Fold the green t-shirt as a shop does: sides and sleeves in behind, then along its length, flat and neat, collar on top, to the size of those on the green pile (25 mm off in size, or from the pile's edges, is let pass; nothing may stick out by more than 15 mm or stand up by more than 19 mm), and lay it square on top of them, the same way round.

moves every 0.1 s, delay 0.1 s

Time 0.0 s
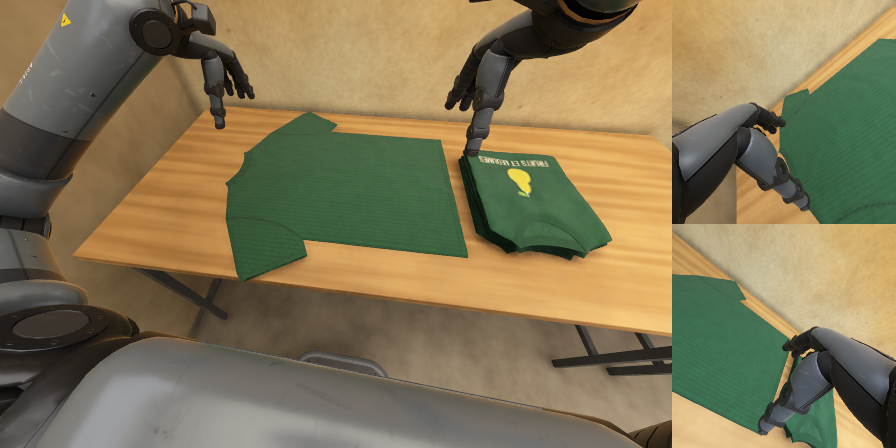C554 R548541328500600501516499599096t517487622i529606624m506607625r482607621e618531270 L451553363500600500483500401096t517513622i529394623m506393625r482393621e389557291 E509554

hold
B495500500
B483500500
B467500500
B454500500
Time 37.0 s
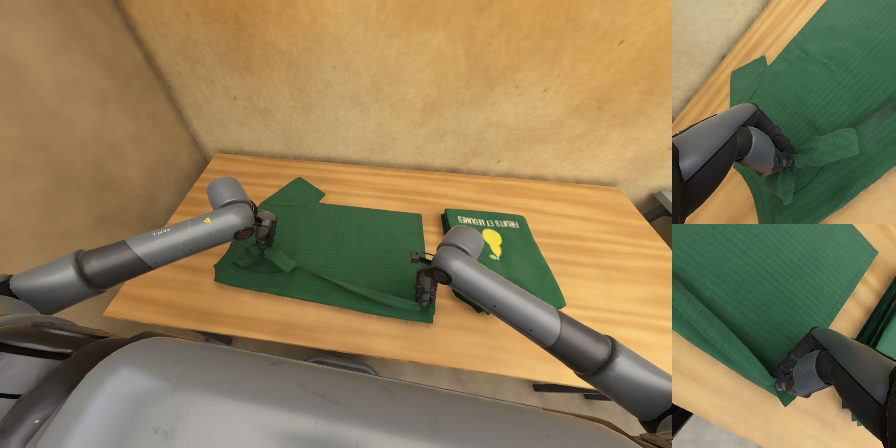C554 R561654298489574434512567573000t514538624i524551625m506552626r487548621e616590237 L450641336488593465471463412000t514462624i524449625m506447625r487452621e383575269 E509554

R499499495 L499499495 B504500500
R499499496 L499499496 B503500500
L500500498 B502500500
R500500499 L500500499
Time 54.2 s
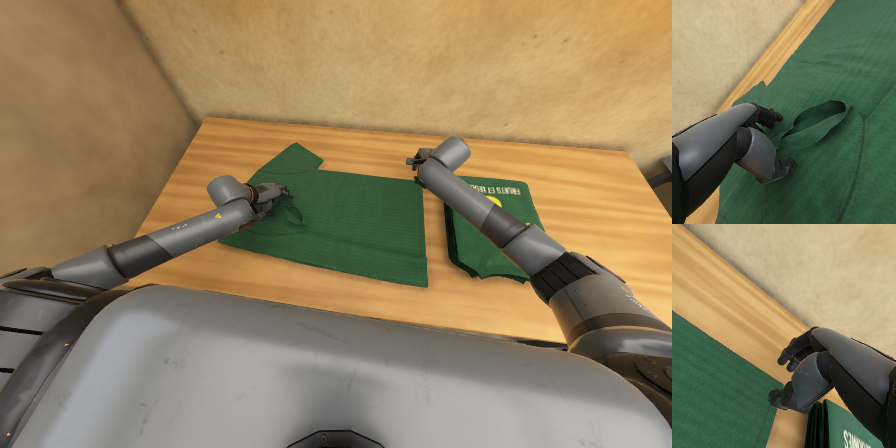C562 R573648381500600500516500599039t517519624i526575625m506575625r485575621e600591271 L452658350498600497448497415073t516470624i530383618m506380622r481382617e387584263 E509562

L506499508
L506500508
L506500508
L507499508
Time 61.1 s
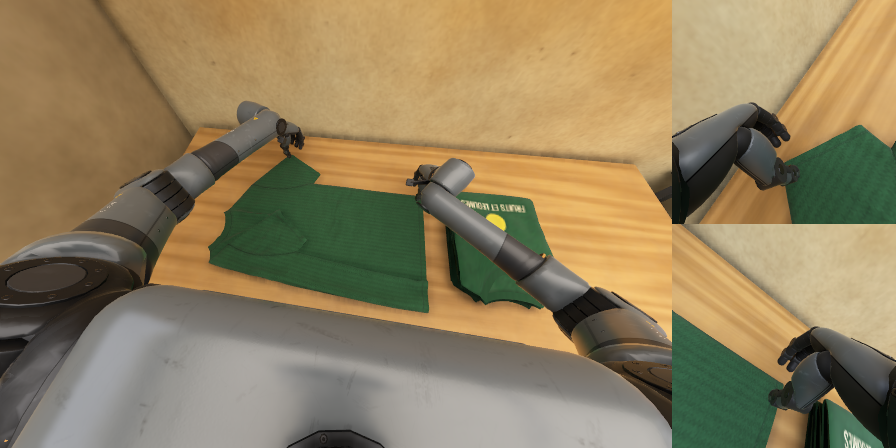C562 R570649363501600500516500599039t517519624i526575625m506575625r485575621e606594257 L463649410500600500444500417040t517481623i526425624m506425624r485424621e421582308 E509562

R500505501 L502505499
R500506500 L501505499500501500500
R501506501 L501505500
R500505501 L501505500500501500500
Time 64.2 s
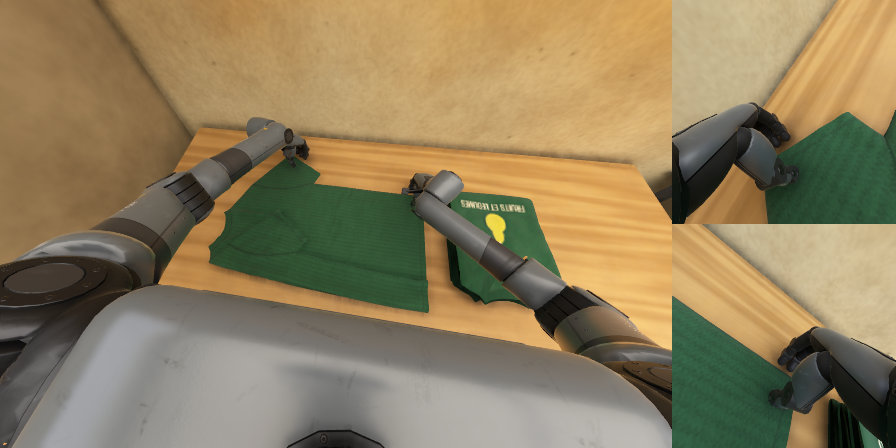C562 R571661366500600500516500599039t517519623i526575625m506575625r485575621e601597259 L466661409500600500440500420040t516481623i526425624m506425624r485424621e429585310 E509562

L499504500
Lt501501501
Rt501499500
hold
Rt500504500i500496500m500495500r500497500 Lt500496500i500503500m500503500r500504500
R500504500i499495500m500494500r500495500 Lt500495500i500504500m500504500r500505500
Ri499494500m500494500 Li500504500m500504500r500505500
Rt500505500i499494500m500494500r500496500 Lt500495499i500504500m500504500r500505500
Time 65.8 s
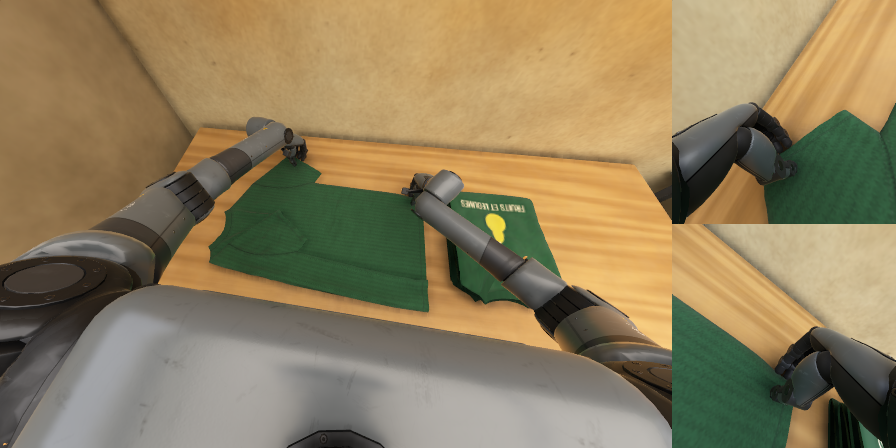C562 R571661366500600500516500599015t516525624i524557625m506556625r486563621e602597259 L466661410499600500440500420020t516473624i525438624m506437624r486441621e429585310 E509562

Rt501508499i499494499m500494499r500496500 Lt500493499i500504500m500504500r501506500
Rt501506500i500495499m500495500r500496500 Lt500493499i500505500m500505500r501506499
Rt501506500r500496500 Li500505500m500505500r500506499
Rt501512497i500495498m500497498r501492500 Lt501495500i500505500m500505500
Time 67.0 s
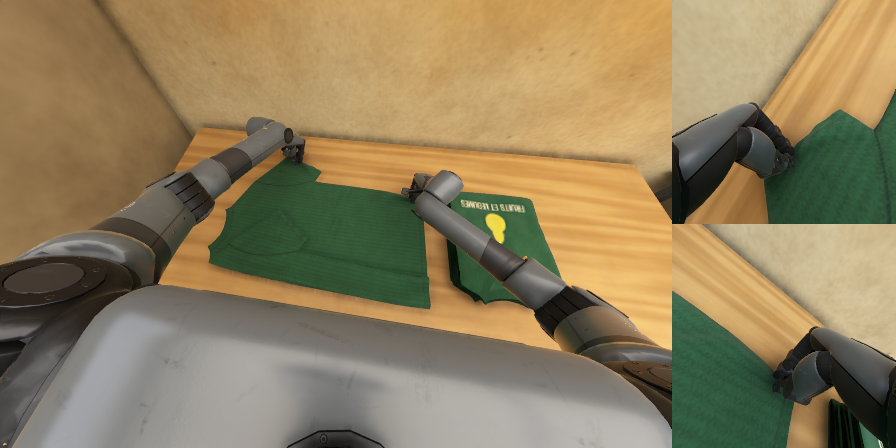C562 R571661366500600500516500599000t516533624i524548624m506549626r487547621e601598259 L466661410500600500440500420000t515464624i524451624m506451624r487453621e429585310 E509562

hold
Rm500486491 Lm500512494
Lt508459478i498522488
hold
Lm500513493
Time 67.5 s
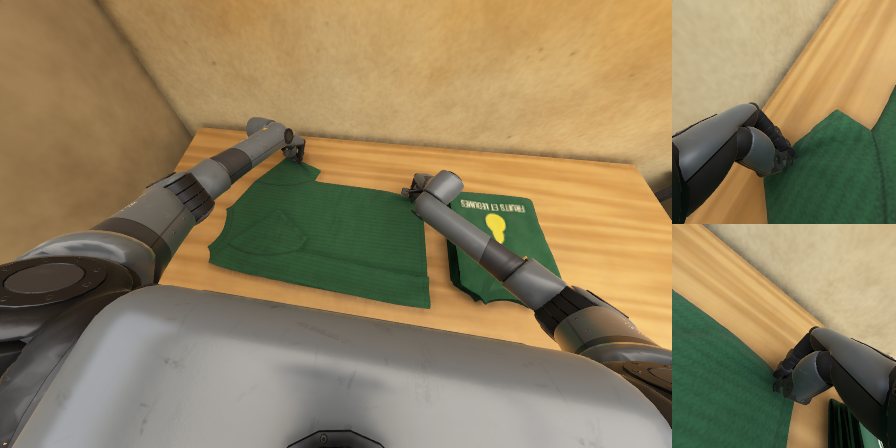C562 R571661366500600501516500599000t516533624i524548624m506549626r487547621e602598259 L466661410500600500440500420000t514462623i523455623m506450625r487453621e429585310 E509562

R501505501
hold
hold
L500505500
hold
hold
R500504501
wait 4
R501503501 L500503502500500499500
R501501502501500499500 L501501503
R501499502 L501499504501500499500
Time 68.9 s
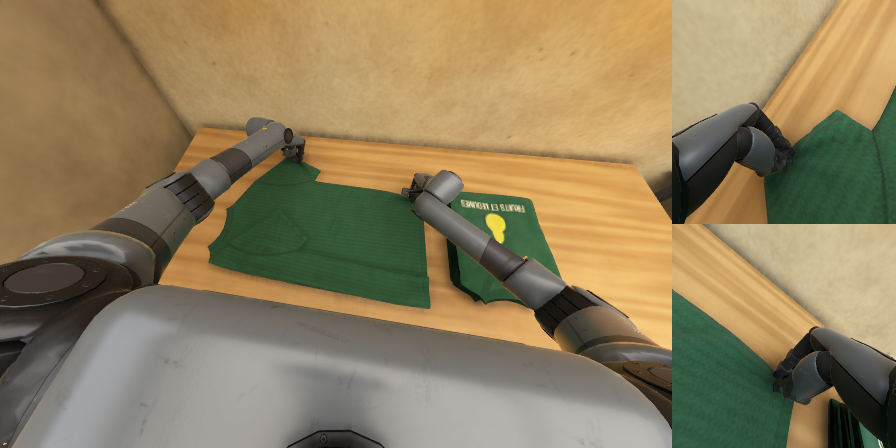C562 R571661366500600501516499599000t516533624i524548624m506549626r487547621e602597259 L466660410500600501440501420000t514462623i523455623m506450625r487453621e429585310 E509562

R500497502501500500500 L501497503
R500495502 L501496503501500499500
R500494501502500500500 L502495503t509460478
R500495501 L502495503501499499500t510466480m500514492
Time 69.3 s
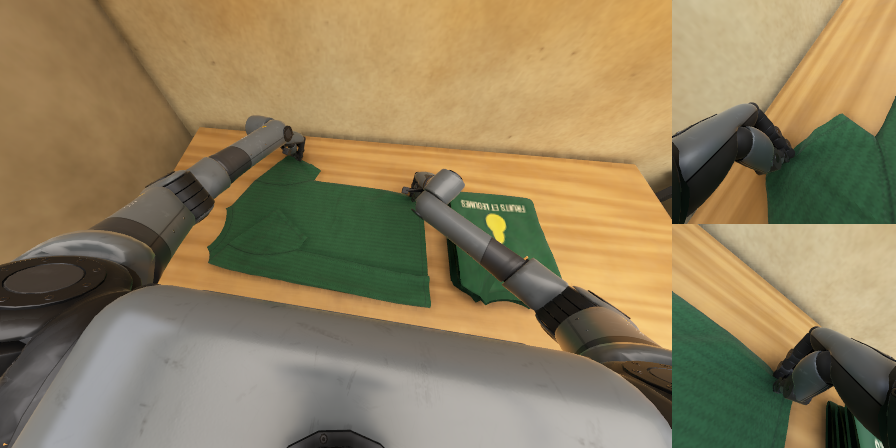C562 R571659366500600502516498599000t516533624i524548624m506549626r487547621e602597258 L466659411502600502440503420000t513455622i523456623m506449626r487453621e429585309 E509562

R501496501501500499500 L502494503501499499500
R501495502501500499500 L501495502501500499500
R500495501501500500500 L501495503501500499500
R500497501501500500500
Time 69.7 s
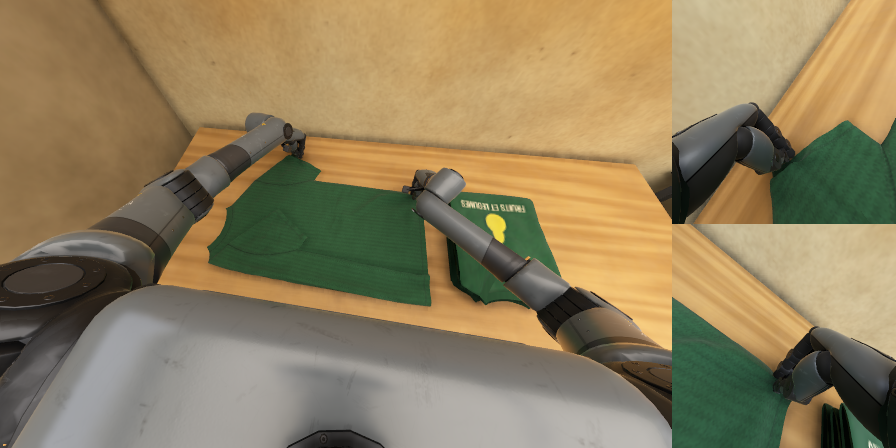C562 R571657366501600504516496599000t516533624i524548624m506549626r487547621e602597258 L467657412503600503440504420000t513455622i523456623m506449626r487453621e429584310 E509562

Lt505495499i500498500m500503498r500496500
hold
Lt506484494i500505497m500506496
Lt505481492i499508496m500507496
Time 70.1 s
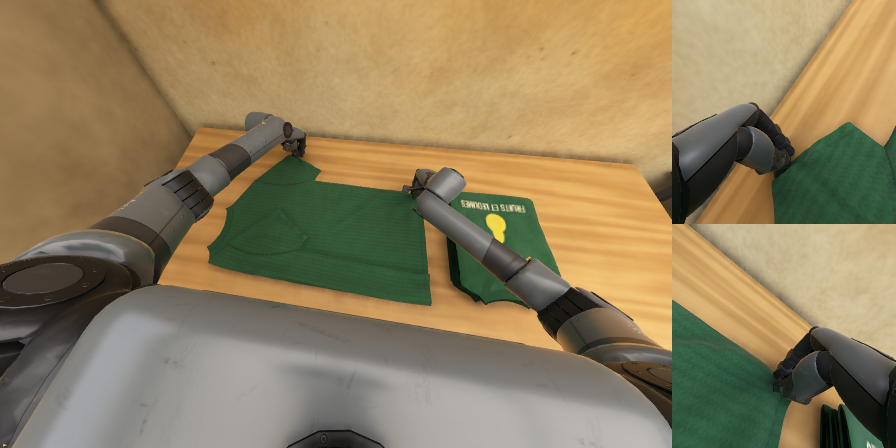C562 R571657367501600505516495599000t516533624i524548624m506549626r487547621e602597258 L467656413503600504441505420000t513457623i524452624m506448626r487450620e429584310 E509562

Lt504485493i499507497m500506497
Lt504492496i500503499m500504498
Lt503499499i500499501m500502499
Lt502502500i500497501m500501499
hold
L498499498t501506501i501491502m500495501r499494501
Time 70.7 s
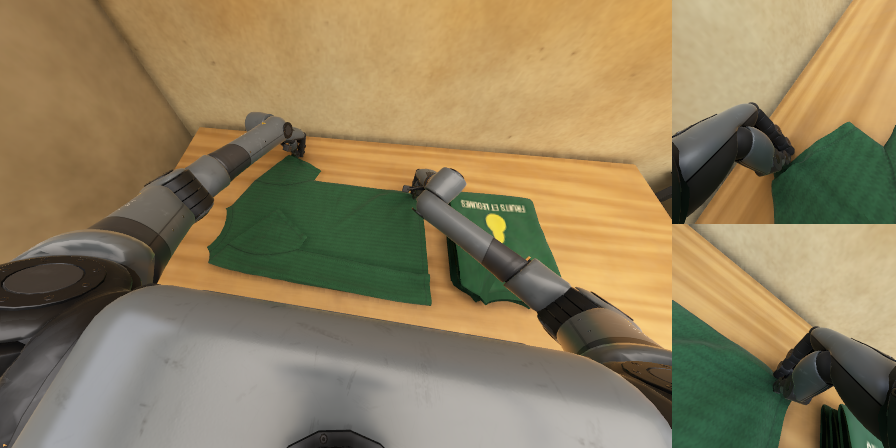C562 R571657367501600505516495599000t516533624i524548624m506549626r487547621e602597258 L467656413503600504441505420000t513458622i524451625m506447625r487449621e429584310 E509562

L496499496t501518501i502479503m500481502r499487501
L495499495500499501500t500526501i503470502m500475500r498478501
L497499494t501523500r499483500
L497500494499499500500t501513499i502484498m500489498
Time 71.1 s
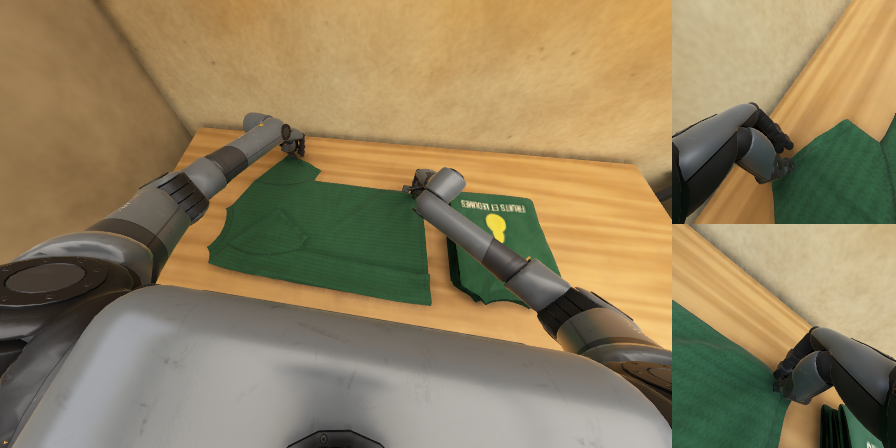C562 R571657367501600505516495599000t516533624i524548624m506549626r487547621e602597258 L466656411503600504441505419025t514474623i525435628m506431627r486436622e426585308 E509562

L496500495499499500500t502505500i501493498m500496499r499492499
L496499495499499501500t501501500
L496499495i500500499
L495499495t501499500
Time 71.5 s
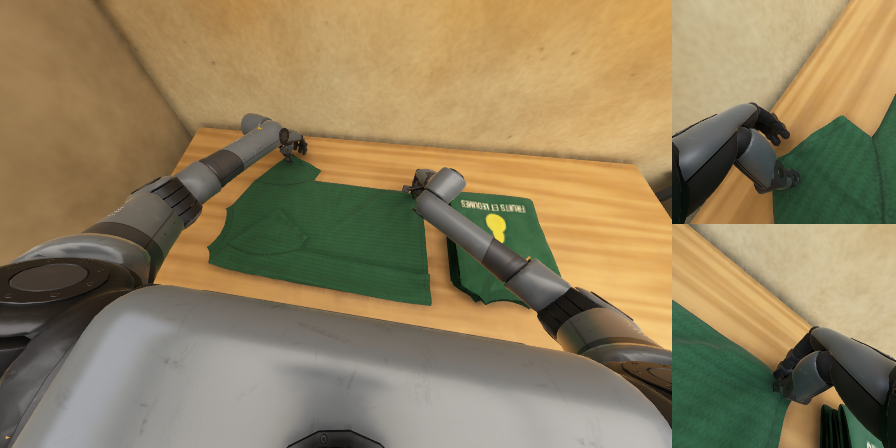C562 R571657367501600505516495599000t516533624i524548624m506549626r487547621e602597258 L465656409502600502442503418051t515487623i527420625m506420625r485422621e423585306 E509562

L496499495499499500500
L496500495499499501500t501499501i500501500
L496500495
L496500495499500501500
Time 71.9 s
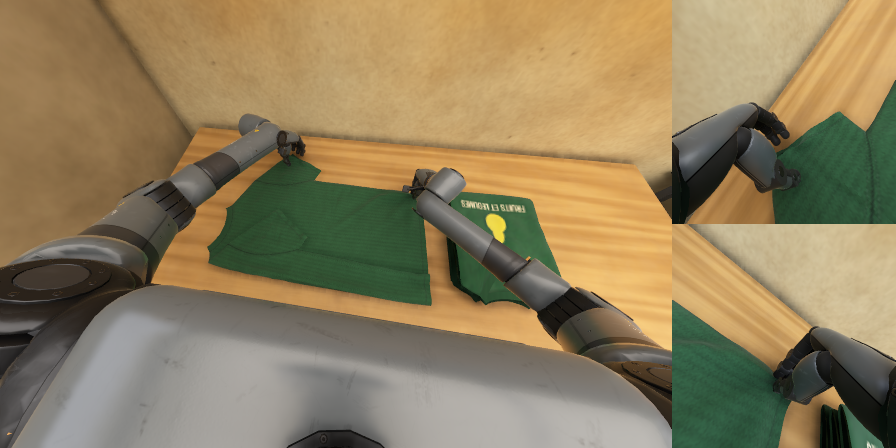C562 R571657367501600505516495599000t516533624i524548624m506549626r487547621e602597258 L463655407501600502443502418050t516486623i527420625m506420625r485421621e420586305 E509562

L497499495
L497499496499499500500
hold
L500500500500500500500
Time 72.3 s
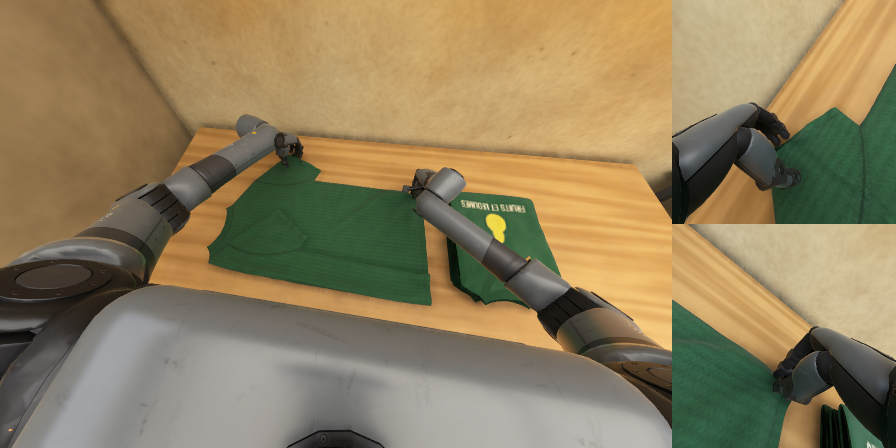C562 R571657367501600505516495599000t516533624i524548624m506549626r487547621e602597258 L461655404500600500444500417049t517486624i526421625m506420625r485421621e418586303 E509562

hold
hold
L500502500m500501500
L500504501
L501505501
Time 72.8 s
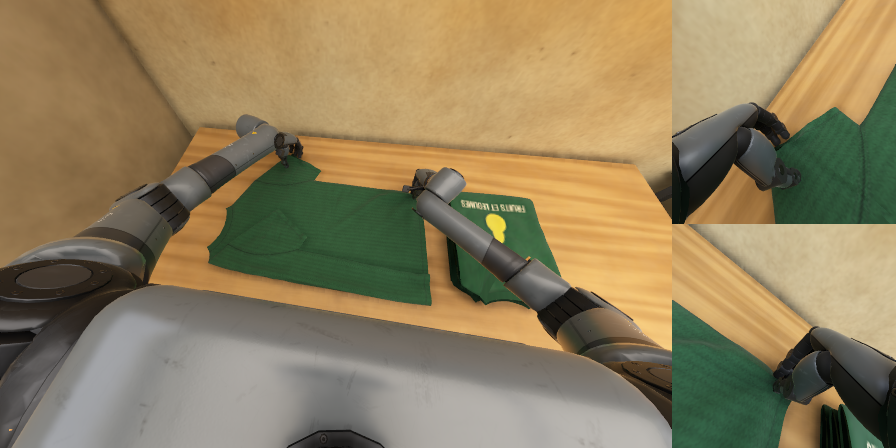C562 R571657367501600505516495599000t516533624i524548624m506549626r487547621e602597258 L461656405500600500444500417049t517486624i526421625m506420625r485421621e418586303 E509562

L501506501
L501506501
L501505501
L500504500
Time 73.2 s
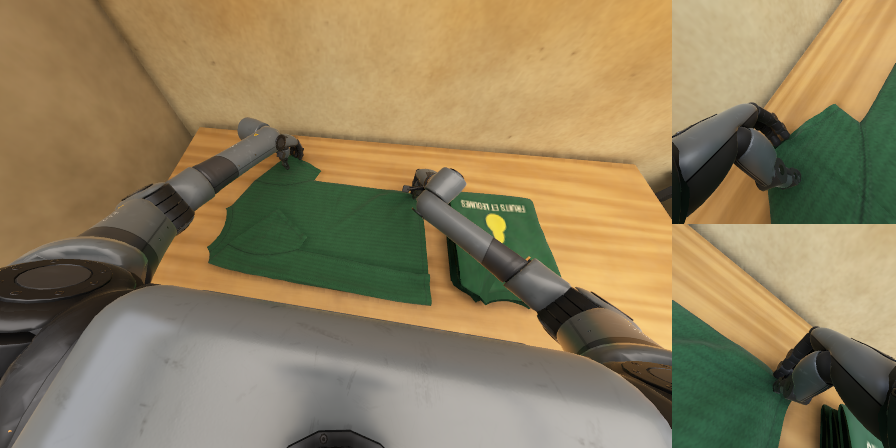C562 R571657367501600505516495599000t516533624i524548624m506549626r487547621e602597258 L461658405500600500444500417048t517486624i526421625m506421625r485421621e420587304 E509562

L500502500
hold
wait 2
L500501500
L500502500
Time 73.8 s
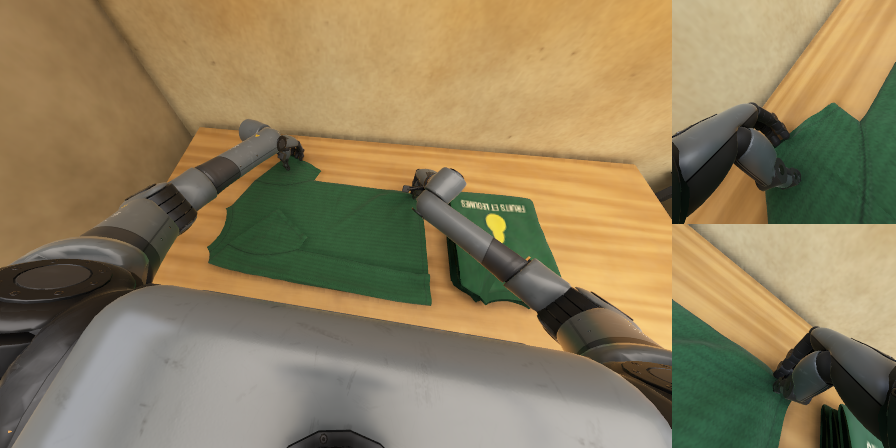C562 R571657367501600505516495599000t516533624i524548624m506549626r487547621e602597258 L461659405500600500444500417048t517486624i526421625m506421625r485421621e420587304 E509562

L500503500
L500503500
L500503500
L500504500
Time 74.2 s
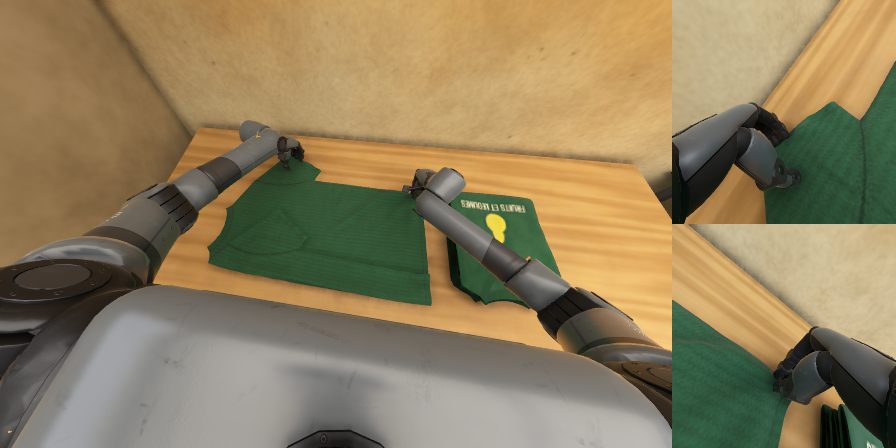C562 R571657367501600505516495599000t516533624i524548624m506549626r487547621e602597258 L461660405500600501444501417048t517486624i526421625m506421625r485421621e421587304 E509562

R500500500
L500504499
Lt500499499i500500499
Lm500499499
hold
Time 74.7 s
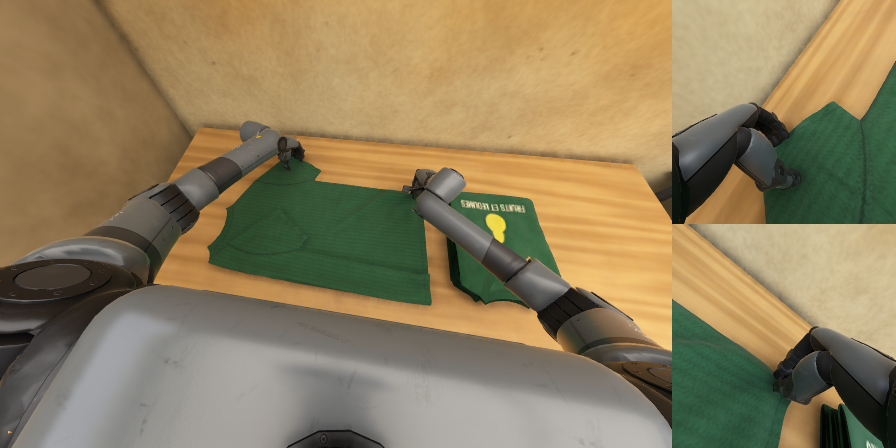C562 R571657367501600505516495599000t516533624i524548624m506549626r487547621e602597258 L462661406500600501444501417049t516487623i526421624m506421624r485421621e421587305 E509562

Lt501498500m500499500
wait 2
Lt501495500i500504500m500504500r500504500
Lr500505500
L500504499t500495500i500505500m500505500
Lm500504500r500505500
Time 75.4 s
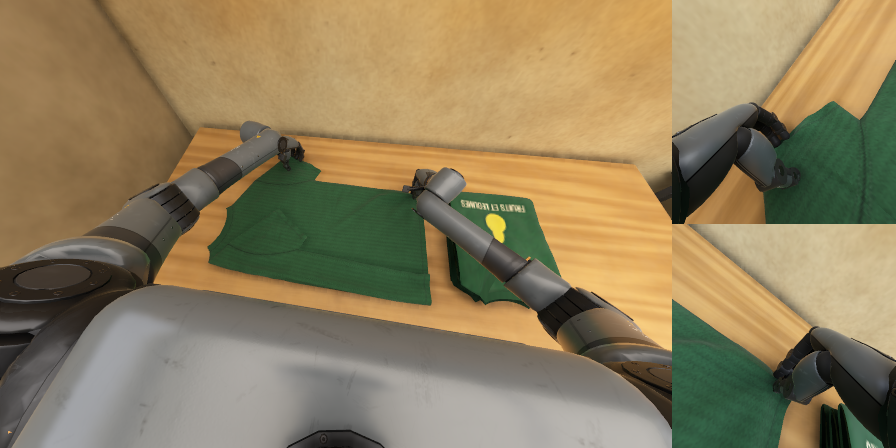C562 R571657367501600505516495599000t516533624i524548624m506549626r487547621e602597258 L462661406500600501444501417044t517484623i526424624m506424624r485425621e421587305 E509562

Lt500496500i500504500m500504500r500505500
Lt500496500m500504500r500505500
Lt500495500i500503500m500504500r500505500
L499505500i500503500m500504500r500505500
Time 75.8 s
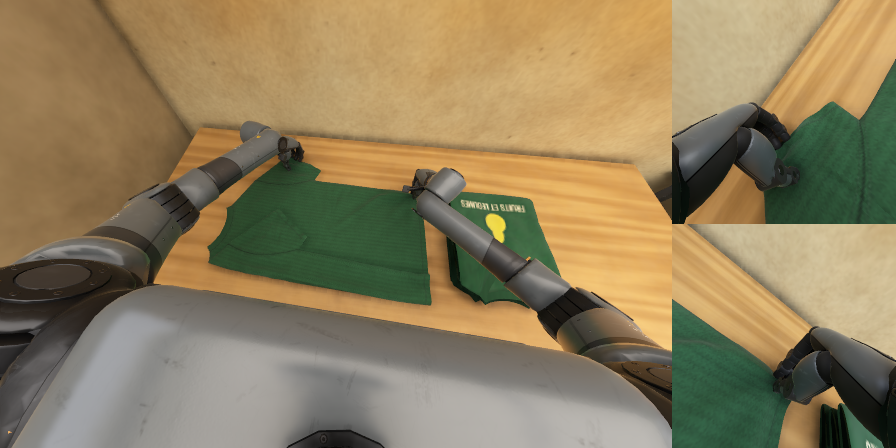C562 R571657367501600505516495599000t516533624i524548624m506549626r487547621e602597258 L462661406500600501444500417038t516483623i526428624m506429624r485430621e421587305 E509562

L499504500t501495500m500504500r500505500
Lt501495500i500503500m500504500r500505500
Lt500494500m500504500r500505500
Li500503501m500504500r500505500
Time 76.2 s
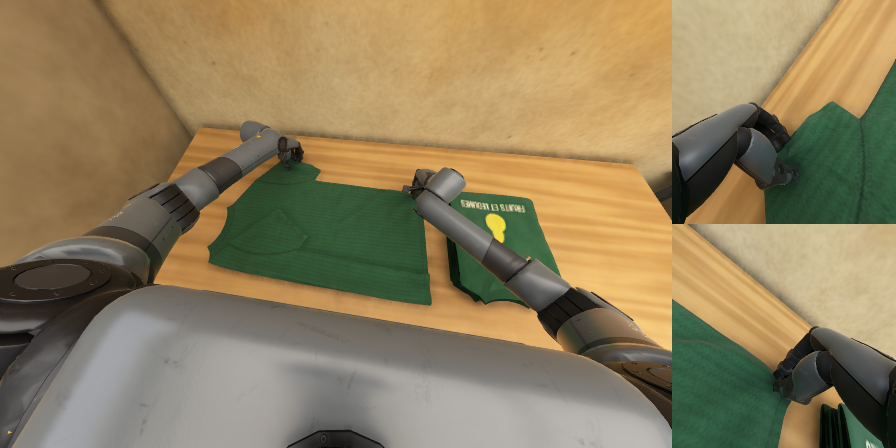C562 R571657367501600505516495599000t516533624i524548624m506549626r487547621e602597258 L461660406500600500444500417032t517481624i526431624m506434624r486437621e422587305 E509562

Lt500494500i500503501m500504500r500505500
Lt500493500i500504500m500504500r500505500
Lt501493500i499506500m500504500r500505500
Lt501493500i499506500m500505500r500505500
